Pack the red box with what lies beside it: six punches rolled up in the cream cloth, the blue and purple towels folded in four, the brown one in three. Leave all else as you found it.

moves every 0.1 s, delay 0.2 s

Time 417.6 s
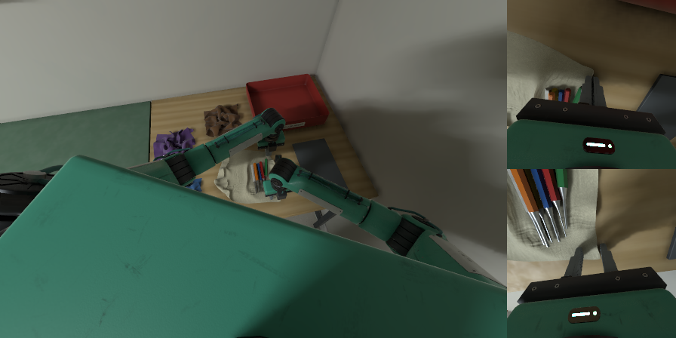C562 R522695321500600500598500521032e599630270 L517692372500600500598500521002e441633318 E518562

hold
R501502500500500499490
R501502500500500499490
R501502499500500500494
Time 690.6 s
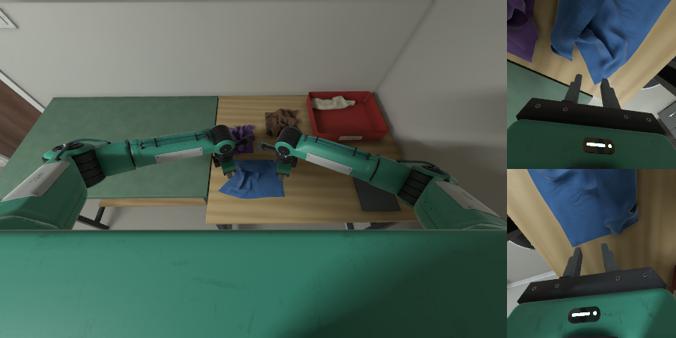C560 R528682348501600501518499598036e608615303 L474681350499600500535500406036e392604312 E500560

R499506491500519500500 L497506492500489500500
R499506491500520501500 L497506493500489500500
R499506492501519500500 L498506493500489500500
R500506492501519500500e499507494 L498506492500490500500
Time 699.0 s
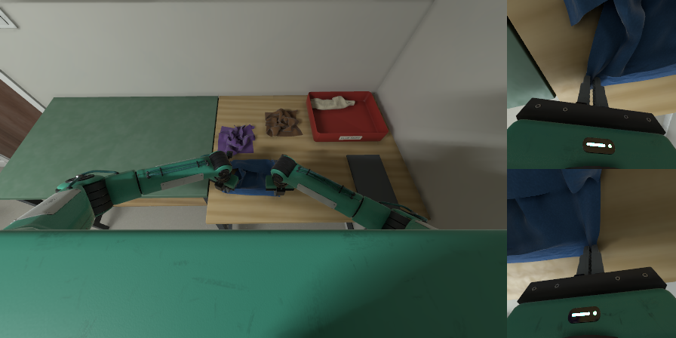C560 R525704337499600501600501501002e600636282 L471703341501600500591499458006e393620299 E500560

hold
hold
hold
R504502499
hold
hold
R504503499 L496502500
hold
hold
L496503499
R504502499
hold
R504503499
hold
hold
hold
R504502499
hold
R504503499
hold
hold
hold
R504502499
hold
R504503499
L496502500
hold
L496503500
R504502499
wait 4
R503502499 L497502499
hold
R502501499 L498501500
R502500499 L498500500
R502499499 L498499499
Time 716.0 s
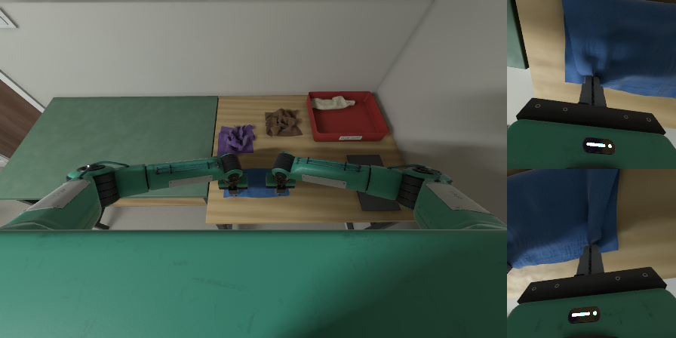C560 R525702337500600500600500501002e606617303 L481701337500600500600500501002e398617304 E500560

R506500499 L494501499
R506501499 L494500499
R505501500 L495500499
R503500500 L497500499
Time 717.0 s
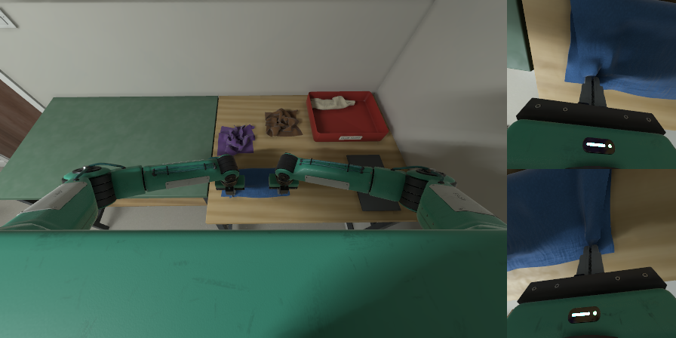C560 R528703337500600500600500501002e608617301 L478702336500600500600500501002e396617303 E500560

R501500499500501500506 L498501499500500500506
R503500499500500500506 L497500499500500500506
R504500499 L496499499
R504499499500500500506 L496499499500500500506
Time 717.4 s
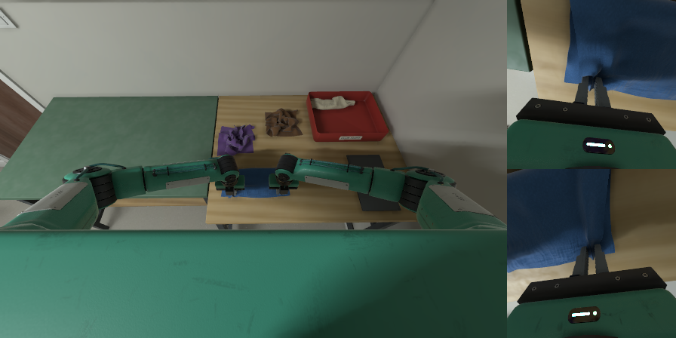C560 R529704337500600500600500500012e608617301 L477703336500600500600500501006e396617303 E500560

R504499499 L496500499
R504500499500500500506 L496500499500500500506
R504500500 L495499499
R504499500501500500506e502497502 L495499499500500500506
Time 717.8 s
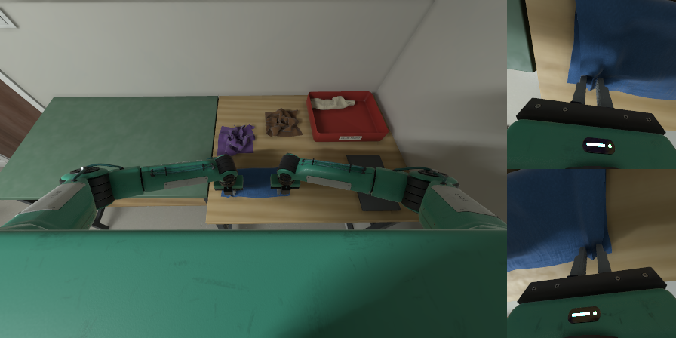C560 R530704337500600499600500501018e610616301 L476703336500600500600500501018e394617302 E500560

R504499499 L496500499
R504499499500500500505 L497500499500500500506
R504500499 L497499499
R503500499 L496499499
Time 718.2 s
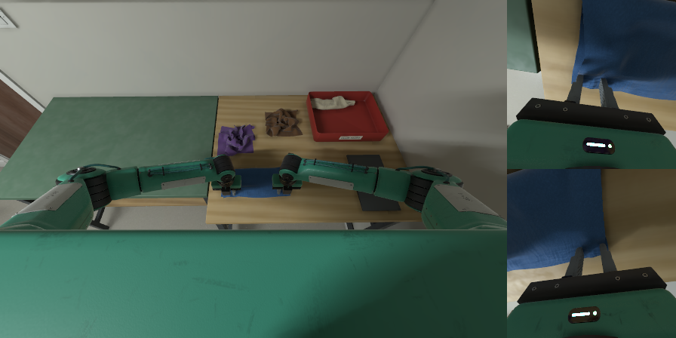C560 R532703337500600500600500501030e611615301 L474702336500600500600500501030e393617302 E500560

hold
R501499499
hold
hold
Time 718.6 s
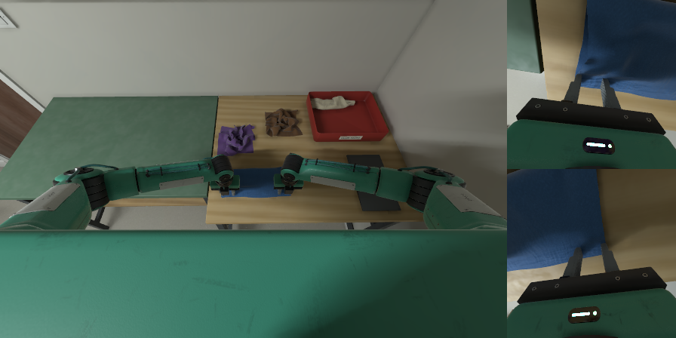C560 R533703337500600500600500501035e612615300 L473702336500600500600500501036e392616301 E500560

hold
R500495499 L500495500
R500491499 L500491500500501500500e499494505
R500490499501500500500 L500489501500506500500
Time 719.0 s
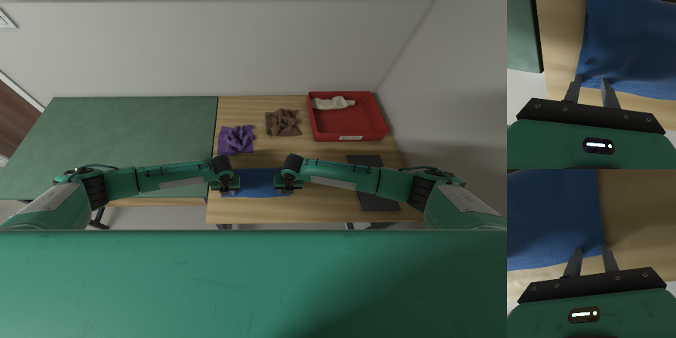C560 R533703337500600500600500501035e612615300 L473702336500600500600500501036e392616301 E500560

R500491499 L500489502499511500500
R500491499501500500500 L500488502499513500500
R499490499 L500489502499514500500
R499491499 L500490503500515500500
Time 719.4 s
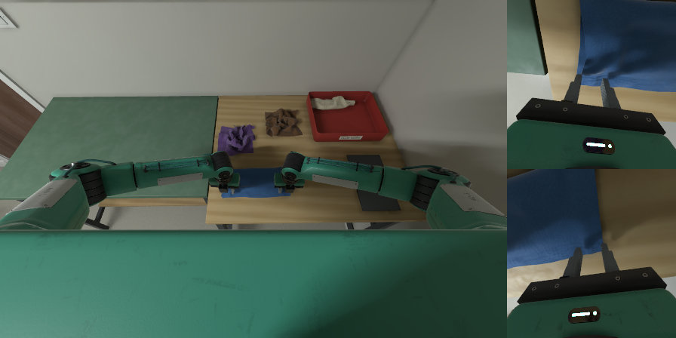C560 R533700337500600501600500501035e613614300 L473698337500600499600500490036e391614303 E500560

R499492498501500500500 L501490504500515499500
R500492498 L501490505499515499500
R500492498 L501490506499515500500
R500493499 L501491506499516500500
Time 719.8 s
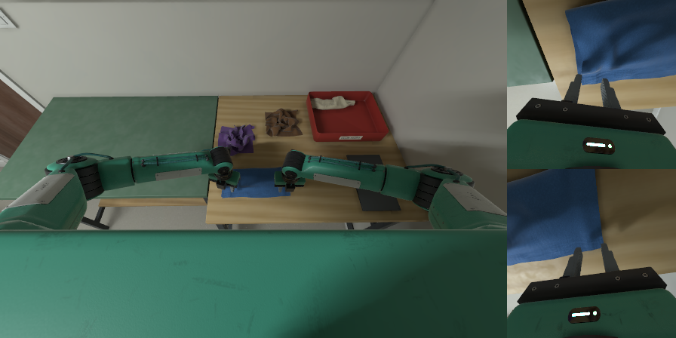C560 R533696337500600502600500501035e614613300 L473694339500600499595499469036e391610306 E500560

R499493498501500500500 L501491507499516500500e503489510
R499494498 L501492506499516499500e504490510
R499494498 L502492508500516499500e504491509
R499495498501500500500 L502493507500516499500
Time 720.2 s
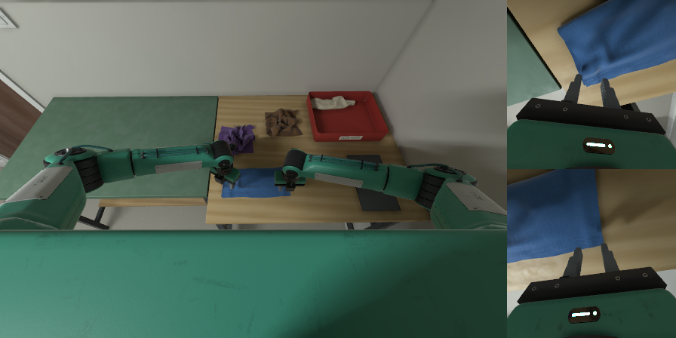C560 R533693337500600503600500501035e615612300 L473690342500600497585499448036e391606309 E500560

R498495498 L502492508499516500500
R498496498 L503493508499516500500
R498495499501500500505 L504493509499517499504
R497496499 L504494509499517499500
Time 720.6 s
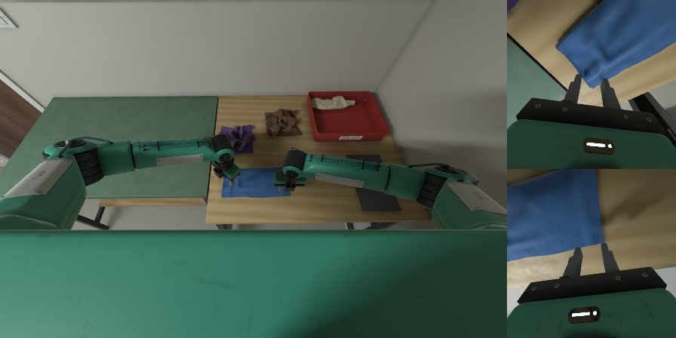C560 R532692336500600504600500501035e616611301 L474688345500600496570497429036e393603313 E500560

R497496498501500500505 L503495508500517499504
R497497498 L503495508500517499500
R497497498501500500504 L504495509499517499504
R495497498 L505496508499517499500
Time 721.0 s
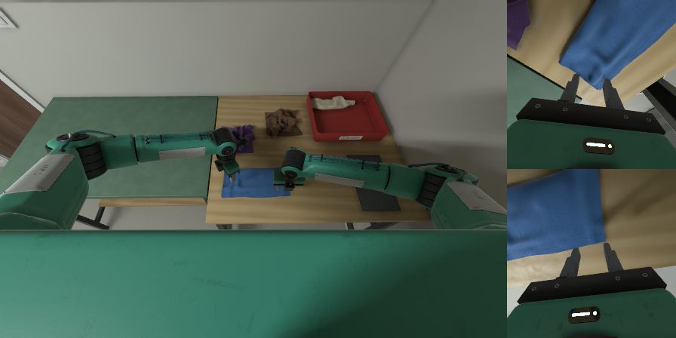C560 R531690336500600505600500501044e615611301 L476685349500600495550496413044e395600316 E500560

R495497498501500500504 L506497508499517499504e510493509
R495498499 L506497508500517499500
R494498499501500500504 L506497508500517499503
R493499499e494499506 L506498508499518499500
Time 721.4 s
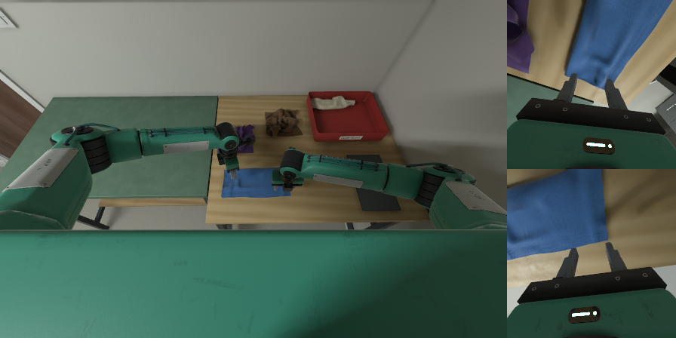C560 R530689335500600506600500501052e615612301 L478684354500600494526494404052e398598319 E500560

R493499499501500500504e493499506 L506498507499517498504
R493499499 L507499507500517498500
R492499499501500500504 L508499506500517499504
R492499499 L508499506499518499500
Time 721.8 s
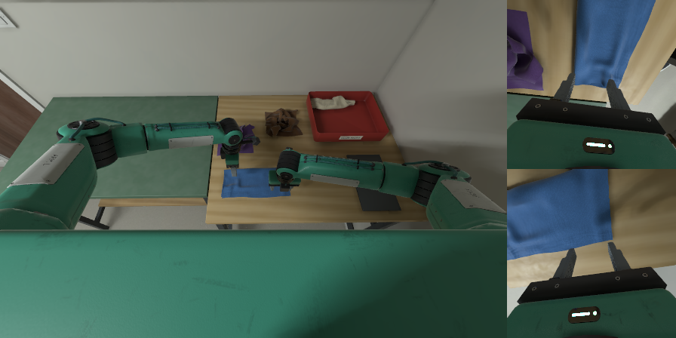C560 R527689335500600507600500501060e613612303 L481684357500600493501493400059e402596321 E500560

R491500499501500500503 L508499506499518498504
R491500499 L508500505500517498500
R490500499501500500504 L508501505500517499503
R490500500 L509501504499517499500
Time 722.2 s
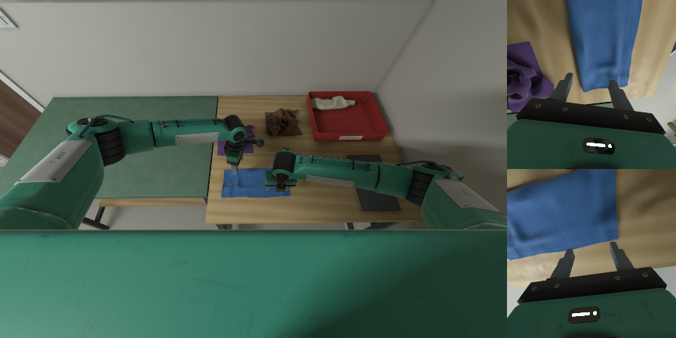C560 R524689335500600508600500501067e610613303 L484684360500600492477492403067e406595323 E500560

R490501500501500500504 L508501504499517498504e513498505
R490501500 L509501503500517498500
R489501499501500500504 L508502503500517498504
R489501499 L508503502499517498500
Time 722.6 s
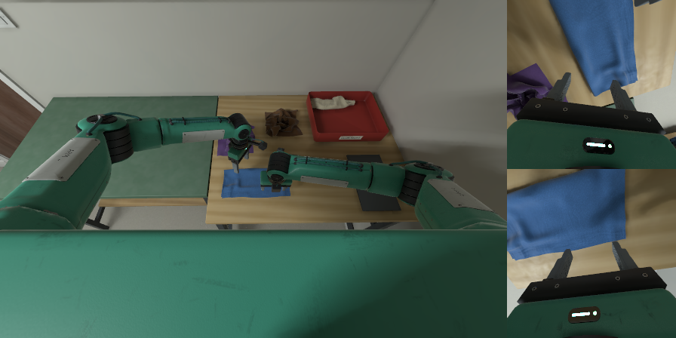C560 R519690336500600509600500501075e606614304 L488685362500600490451492413074e411595325 E500560

R489501499501500500503 L509503501499517498504
R489501500 L509503501500516498500
R489502500501500500503 L508503501500516498503
R490502500 L508503500499516498500
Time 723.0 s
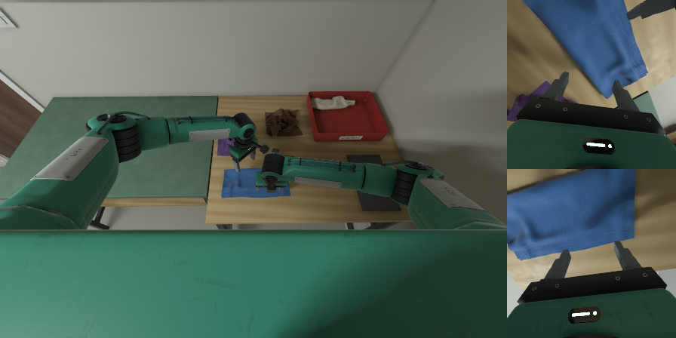C560 R514690336500599510600500501082e603616305 L492686363500599489430493429082e416595326 E500560

R490502500 L508503500499516499500
R490502500 L508504499500516498500
R491502500501500500500 L508504499500516498500e512500502
R491502500 L507504499500515498500
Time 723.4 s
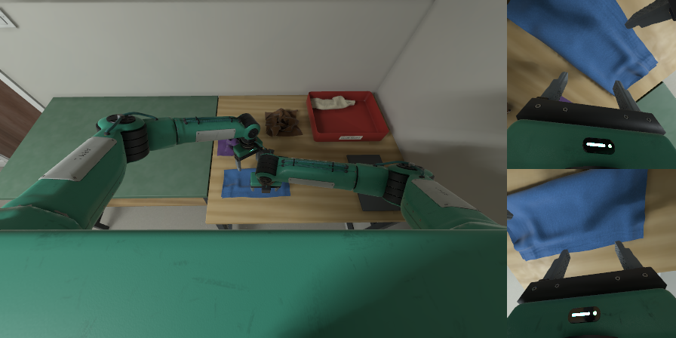C560 R510692336500599511600500501085e599618306 L496688364500599488415494448085e421596327 E500560

R491502500 L507503499500515498500
R492503500501500500500 L506505498499515498500
R493503500 L506505498499515498500
R494502499501500500500 L506504498500514498500
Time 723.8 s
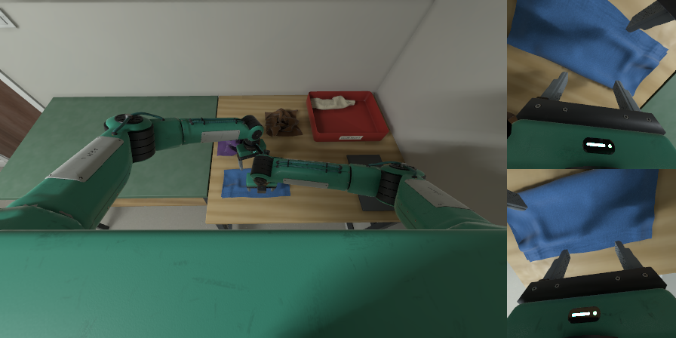C560 R506693336500599512600500501085e595619307 L499690364500599488405496469085e425597327 E500560

R495502499e494499503 L505504498500514498500
R496503499 L504505498500513498500
R496503500501500500500 L504505498499512498500
R497503499 L504505497499508499500
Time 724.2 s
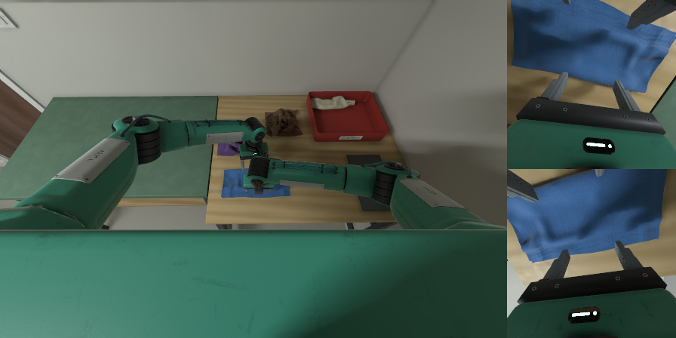C560 R504695337500599513600500501085e592620307 L501693364500599487401499490085e428598327 E500560

R498502499 L503504498
L501502498
L500500499
hold
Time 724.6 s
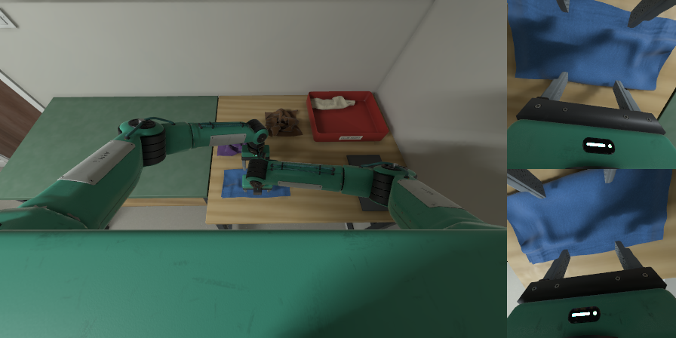C560 R503696337500599513600500501085e591620307 L502695363500599486400500499085e431600326 E500560

hold
R500503499 L500503499
R500507499 L500507498
R499510499 L501509498
R499511499 L501510498
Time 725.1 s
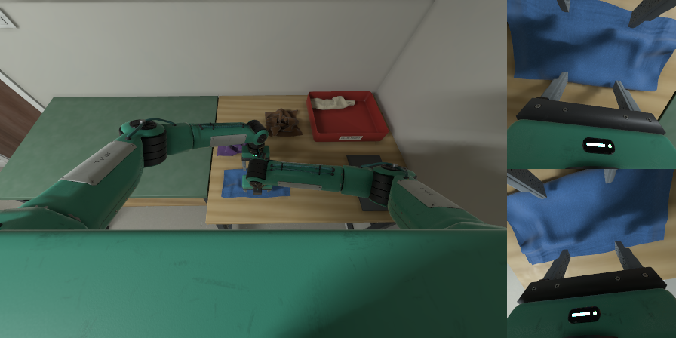C560 R503697337500599513600500501085e591621307 L503696363500599486400500499085e431600326 E500560

R499510499 L501510498
R499508499 L500508498
L500504499
L499501499
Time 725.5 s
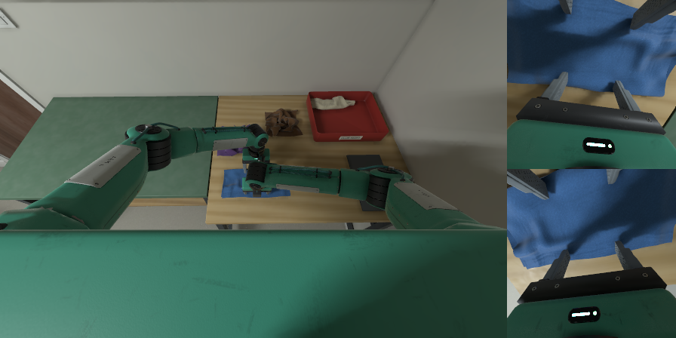C560 R503702337500599513600500501085e589622306 L503701362500599486400500499085e433603325 E500560

hold
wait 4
L499498499
hold
L499499499
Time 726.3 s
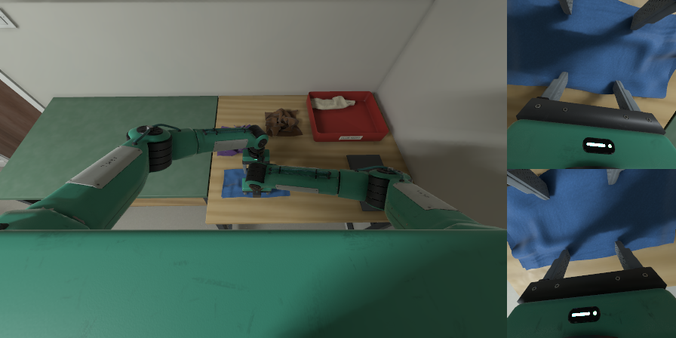C560 R502702337500599514600500501085e589623306 L503702362500599486400500499085e434604324 E500560

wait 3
R500500500 L500500499
R500502500 L500501499
R500503499 L500502499
R500502499 L499503498
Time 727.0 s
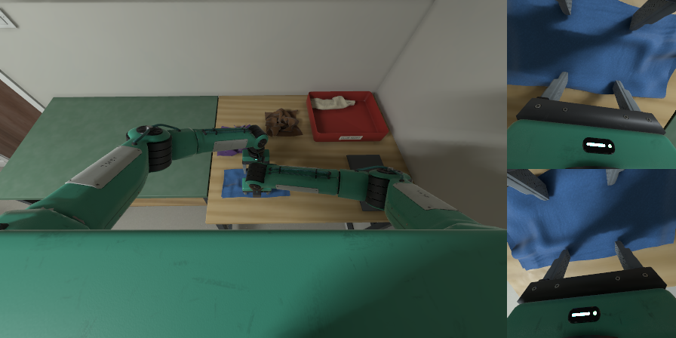C560 R503703337500599514600500501085e589623306 L503702362500599486400500499085e434604324 E500560

R500502499
R500503500 L500502498
R500503499500500500490 L500502498500500500490
R500502499
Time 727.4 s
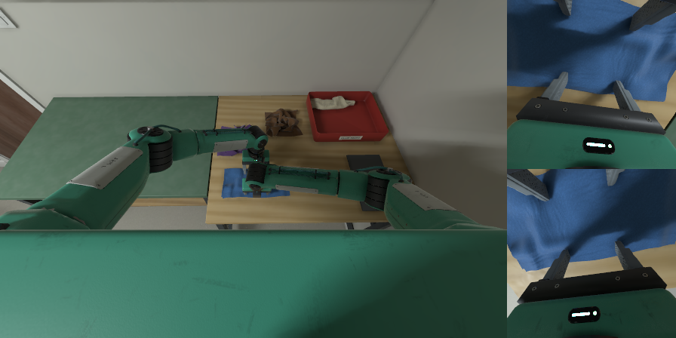C560 R502703337500599514600500501085e589623306 L503703363500599486400500499085e434604324 E500560

hold
L499503499
R500503500500500500493 L499503499500500500492
hold
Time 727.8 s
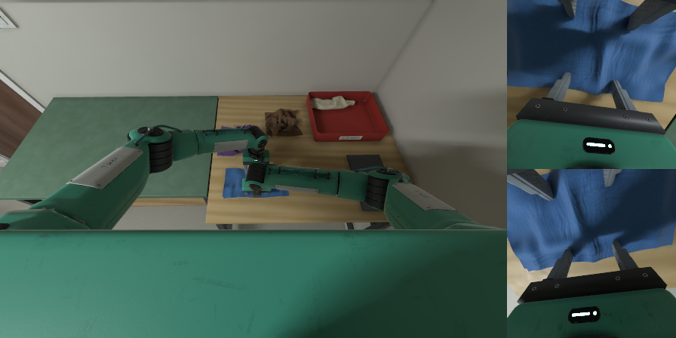C560 R502703337500599514600500501075e589623306 L503703363500599486400500499075e434604324 E500560

R501502499 L499502498
hold
R500502499500500499490 L499502498499500500490
L499503498500500500490
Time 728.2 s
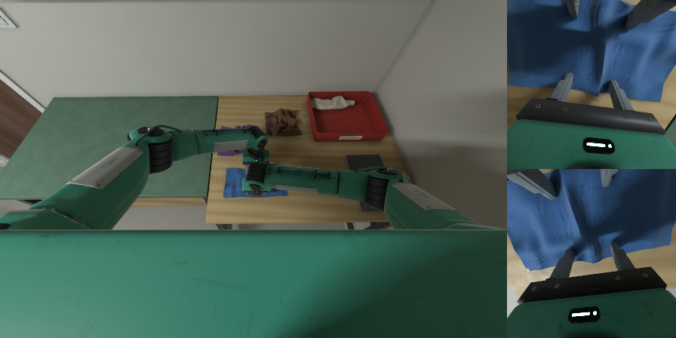C560 R502703337499599513600500501068e589623306 L503703363501599486400500499068e434604324 E500560

R500503499
L499502498
R501502499500500500492 L499502498499500501493
hold
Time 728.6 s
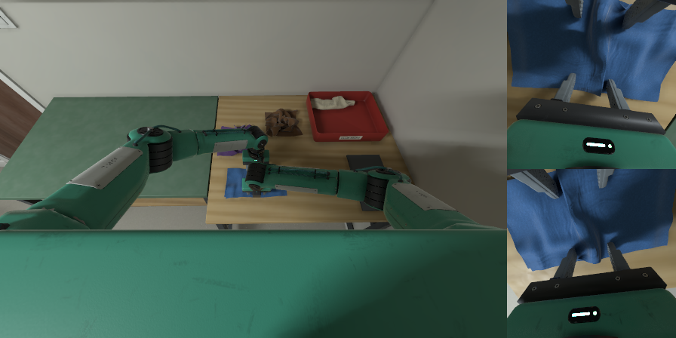C560 R502703337500599514600500501058e588623306 L503703363501599487400500499058e434604325 E500560

hold
R501503499 L499503498500500500500
R500503499500500500492 L499503498500500500490
L499502498500500500490
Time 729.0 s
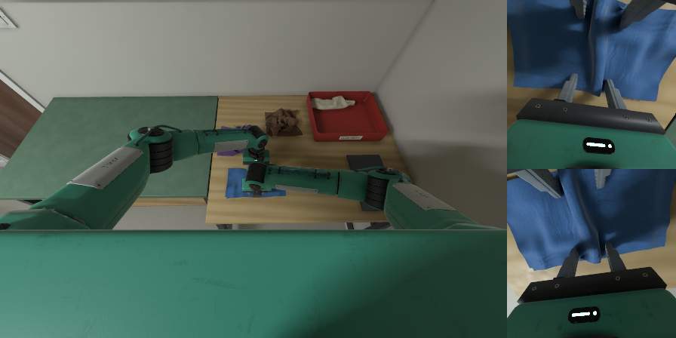C560 R502703337500599513600500501050e589623306 L503703363500599486400500499051e434604324 E500560

hold
hold
R501502499501500499490 L499503498500500500492
R501502499501500499490
R500503499500500500500
